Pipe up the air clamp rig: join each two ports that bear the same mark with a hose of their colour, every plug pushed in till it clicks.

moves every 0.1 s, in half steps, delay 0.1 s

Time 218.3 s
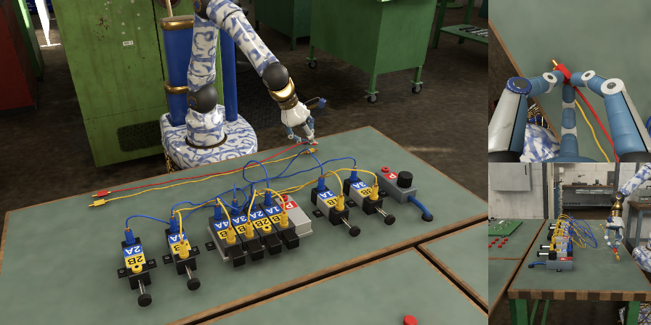C532 R548658536542591508446532422009t500483647i510504645m490504645e471559580

R572472447462472514500
R574474447461472516500
R574474445461474516500
R574476445464474514500
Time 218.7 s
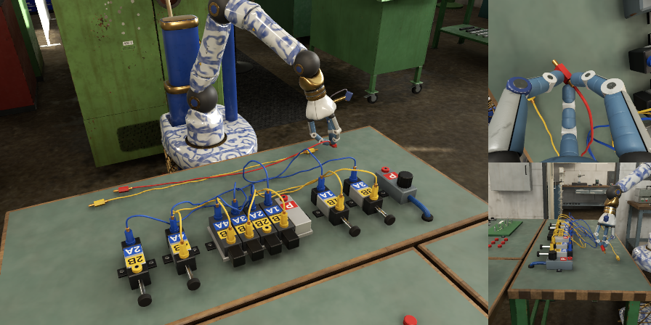C532 R564652525531595491463503407009t500483647i510504645m490504645e482562577

R572478447464472514500
R570482446462472514500
R567484452462472514500
R564486455461472516500
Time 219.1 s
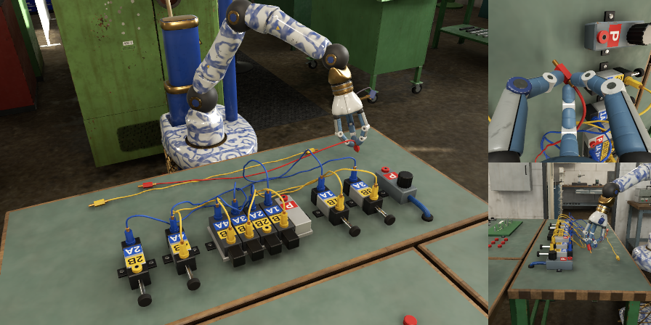C532 R579648513525592471484475405009t500483647i510505645m490504645e496568574

R557490458461472516500
R550494460462472514500
R543498467462472514500
R535500473464472514500
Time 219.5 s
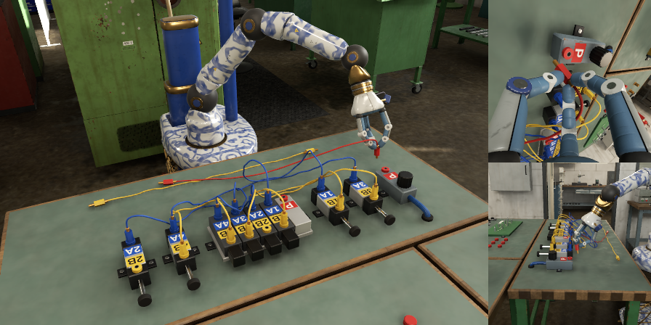C532 R591645504523585452507449414009t500483647i510505645m490504645e507575574

R524504483468476513500
R515506489473480510500
R506508493482486508500
R503508497488492506500
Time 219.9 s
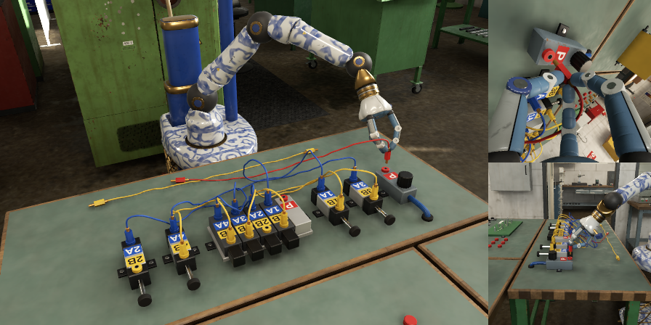C532 R596646500525575439525434429009t500483647i510505645m490504645e511578577

R500506498
hold
hold
hold
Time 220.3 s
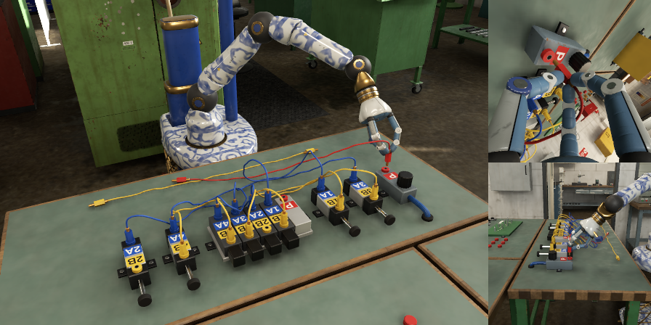C532 R596647499526573437528432432009t500483647i510505645m490504645e512579578

R501502506501500502500
R500508508501500504500
R501510504501500504500
R499510498
